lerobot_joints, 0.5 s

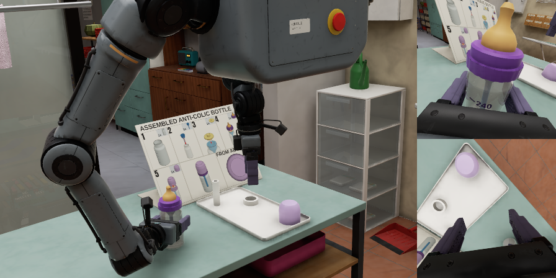R joints 81 28 -125 122 -59 -26 124, 276 -140 170, -1 0 -100, -82 58 0, 83. L joints 29 30 -119 64 59 18 -119, 365 70 67, 57 -81 -14, -82 -58 0, 65. Torso joints 656. Base. Camera -696 661 654, 79 -54 -28, -58 -81 -6
{"right_j1.pos": 81.2, "right_j2.pos": 28.3, "right_j3.pos": -125.2, "right_j4.pos": 122.0, "right_j5.pos": -58.9, "right_j6.pos": -26.2, "right_j7.pos": 124.0, "right_grip.pos": 89, "left_j1.pos": 29.1, "left_j2.pos": 29.9, "left_j3.pos": -119.4, "left_j4.pos": 64.1, "left_j5.pos": 59.0, "left_j6.pos": 17.5, "left_j7.pos": -118.8, "left_grip.pos": 69, "t1.pos": 656.0, "forward.pos": 0.0, "left.pos": 0.0, "turn_left.pos": 0.0}

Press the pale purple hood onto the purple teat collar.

{"right_j1.pos": 67.3, "right_j2.pos": 47.6, "right_j3.pos": -124.3, "right_j4.pos": 118.3, "right_j5.pos": -48.1, "right_j6.pos": -35.7, "right_j7.pos": 96.9, "right_grip.pos": 89, "left_j1.pos": 29.2, "left_j2.pos": 30.0, "left_j3.pos": -119.4, "left_j4.pos": 64.2, "left_j5.pos": 59.1, "left_j6.pos": 17.5, "left_j7.pos": -118.9, "left_grip.pos": 59, "t1.pos": 655.3, "forward.pos": 0.0, "left.pos": 0.0, "turn_left.pos": 0.0}
